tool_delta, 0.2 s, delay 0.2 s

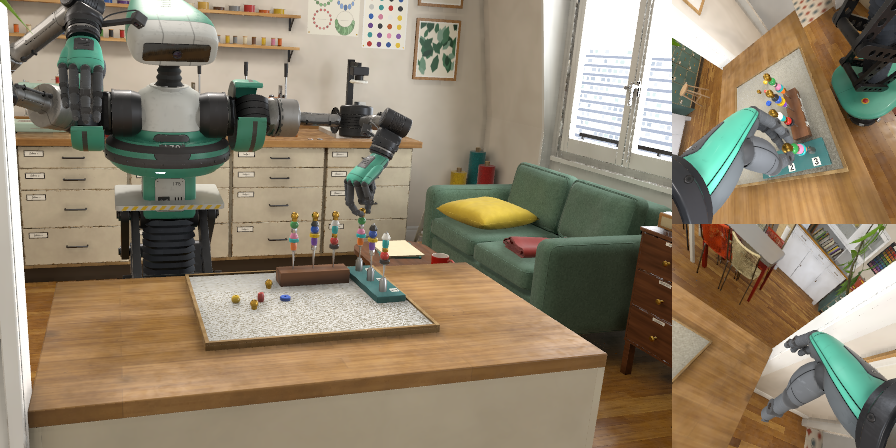R -436 139 1275, 0 100 0, 30 0 -95, 96, tips 15 -12 123, 21 106 124, 4 106 125, -13 107 122, -28 104 102. L 84 381 1632, 15 98 9, 83 -18 52, 9, tips 15 -35 124, 24 -59 125, 6 -58 125, -10 -43 56, -22 -42 51. Base. Camera 563, 1 25 97, 100 -5 0

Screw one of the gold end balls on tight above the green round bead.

R499500500500500500500 L500499501500487574491t501488496i499506498m500505498r500500500l501501501
